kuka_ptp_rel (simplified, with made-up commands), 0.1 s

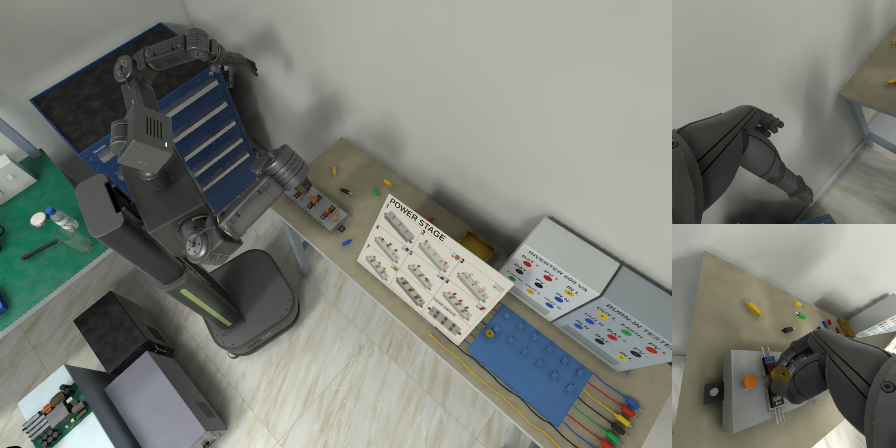R joints 119 3 -130 120 73 -73 145, 430 -26 68, 0 0 -100, 88 -47 0, 17, tips 12 26 103, 19 54 104, 3 57 105, -10 53 102, -23 55 92. L joints 147 78 -117 119 90 -81 40, 448 331 312, 0 0 -100, -100 0 0, 81, tips 13 10 103, 18 -89 104, 3 -90 105, -11 -90 102, -24 -88 86. Torso joints 674. Base. Camera 183 -784 1211, 21 42 -88, 83 -55 -7

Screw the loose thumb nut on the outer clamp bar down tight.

R: PTP_REL {A1 0.04, A2 -1.19, A3 -0.12, A4 -1.54, A5 3.02, A6 -0.70, A7 2.33}
R: GRIP(1.1)
R: SET_thumb({thumb_x 0.4, thumb_y 1.8, thumb_z -0.9})
R: SET_index({index_x -0.2, index_y -1.6, index_z -0.6})
R: SET_middle({middle_x 0.0, middle_y -1.5, middle_z -0.5})
R: SET_ring({ring_x 0.0, ring_y -1.5, ring_z 0.0})
R: SET_little({little_x 0.0, little_y -1.4, little_z 0.0})
L: PTP_REL {A1 -0.04, A2 0.09, A3 -0.04, A4 0.18, A5 -0.11, A6 0.05, A7 0.10}
SET_torso({t1 1.0})
